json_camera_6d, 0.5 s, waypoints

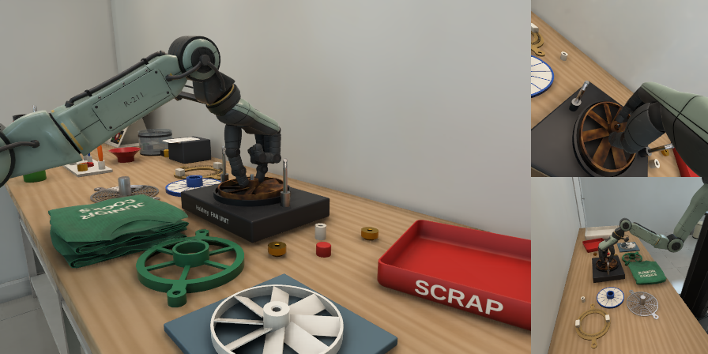R -27 -2 780, 5 96 26, 76 -20 62, 12, tips 19 34 149, 21 76 151, 8 53 88, -13 48 78. Base. Camera 269, -2 -97 -24
{"arm": {"position": [-0.027, -0.002, 0.780], "rotation": [-0.647, -0.172, 0.743, 0.761, -0.203, 0.616], "gripper": 0.012, "thumb": [0.019, 0.034, 0.149], "index": [0.021, 0.076, 0.151], "middle": [0.008, 0.053, 0.088], "ring": [-0.013, 0.048, 0.078]}, "base": [0.000, 0.000, 0.000]}

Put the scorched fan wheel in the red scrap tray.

{"arm": {"position": [-0.027, -0.040, 0.770], "rotation": [-0.647, -0.172, 0.743, 0.761, -0.202, 0.616], "gripper": 0.000, "thumb": [0.020, 0.044, 0.146], "index": [0.023, 0.063, 0.147], "middle": [0.008, 0.053, 0.080], "ring": [-0.013, 0.049, 0.072]}, "base": [0.000, 0.000, 0.000]}
